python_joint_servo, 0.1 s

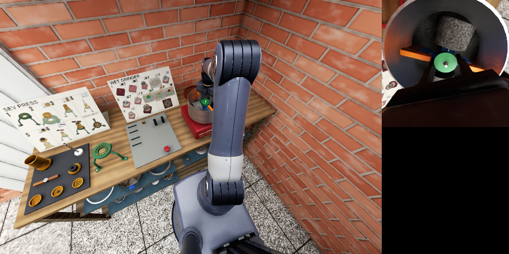R joints 16 39 75 0 66 34, 542 -136 211, 0 0 -100, -76 -65 0, 53. Torso joints 541. Base. Camera 11 131 757, 55 -18 -81, -31 -95 0
arm.servo_j([0.274, 0.680, 1.309, -0.004, 1.155, 0.585])
arm.gripper.move(0.053)
torso.move(0.541)
base.move(0.000, 0.000, 0.000)

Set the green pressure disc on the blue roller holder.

arm.servo_j([0.274, 0.687, 1.316, -0.003, 1.141, 0.586])
arm.gripper.move(0.043)
